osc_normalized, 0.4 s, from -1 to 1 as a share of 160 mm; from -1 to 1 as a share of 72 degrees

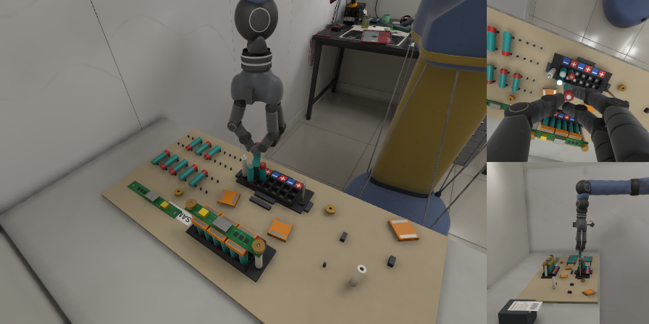R 734 -514 163, 11 4 -99, -14 99 2, 2, tips 0 -16 176, 15 16 178, -15 0 175. Base. Camera 1147 -311 529, -64 -37 -67, -46 88 -5

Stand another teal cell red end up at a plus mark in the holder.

[0.103, 0.042, -0.125, 0.002, 0.129, 0.047, 1.00, 0.000, 0.000, 0.000, 0.000, 0.000, 0.000, 0.000, 0.000, 0.000, 0.000, 0.000, 0.000]
